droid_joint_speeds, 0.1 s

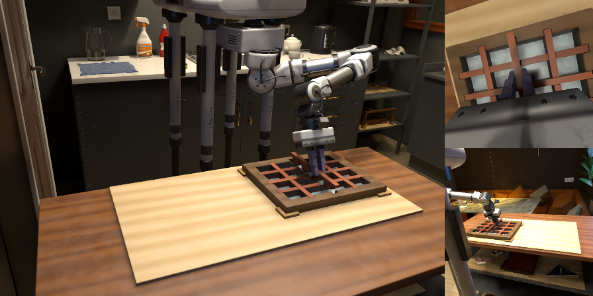R joints -49 105 90 134 105 72 -78, 664 -132 60, 43 -10 -90, -21 -98 0, 13. Torso joints 608. Base. Camera 1288 -921 544, -74 53 -40, 57 82 3

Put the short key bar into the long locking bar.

[0.03, -0.06, 0.12, -0.01, 0.13, -0.03, -0.04, 1.00, 0.000, 0.000, 0.000, 0.00]
